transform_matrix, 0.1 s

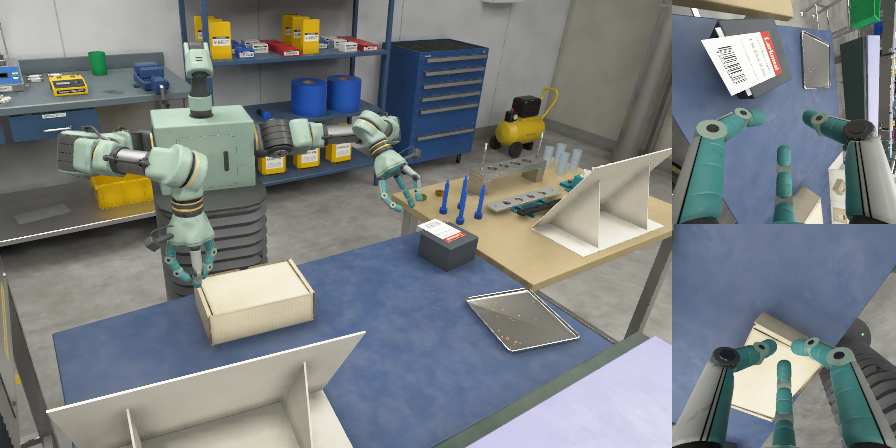R 598 -106 148, 3 0 -100, -100 -6 -3, 20, tips 0 -18 147, 16 9 146, -15 9 146. L 432 482 164, 68 25 -69, 58 38 72, 49, tips 0 33 147, 28 -16 146, -28 -17 146. Base. Camera 1527 -178 764, -82 33 -47, 36 93 4
right matrix: 0.063 -0.997 0.035 0.598 -0.998 -0.063 -0.001 -0.106 0.003 -0.035 -0.999 0.148; gripper: 0.020; thumb: 0.000 -0.018 0.147; index: 0.016 0.009 0.146; middle: -0.015 0.009 0.146
left matrix: -0.440 0.585 0.682 0.432 0.891 0.378 0.251 0.482 -0.111 0.718 -0.687 0.164; gripper: 0.049; thumb: 0.000 0.033 0.147; index: 0.028 -0.016 0.146; middle: -0.028 -0.017 0.146
base: 0.000 0.000 0.000

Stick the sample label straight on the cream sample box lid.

right matrix: 0.062 -0.997 0.034 0.598 -0.998 -0.062 -0.001 -0.106 0.003 -0.034 -0.999 0.148; index: 0.015 0.009 0.147
left matrix: -0.347 0.570 0.745 0.395 0.937 0.244 0.250 0.535 -0.039 0.785 -0.619 0.142; gripper: 0.050; middle: -0.029 -0.017 0.146
